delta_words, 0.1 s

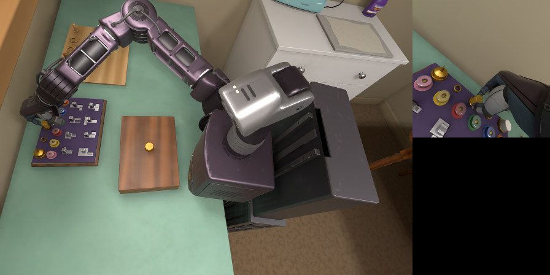R -356 645 324, -1 100 0, -100 -1 -9, 6, tips 13 26 105, 13 51 106, 5 37 59, -8 34 52, -18 33 47. Base. Camera 1490, 20 87 45, 97 -23 0

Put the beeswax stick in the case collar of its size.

R down 1 close 2t501500500i500499500m500500501r500500500l500500500 B500500500
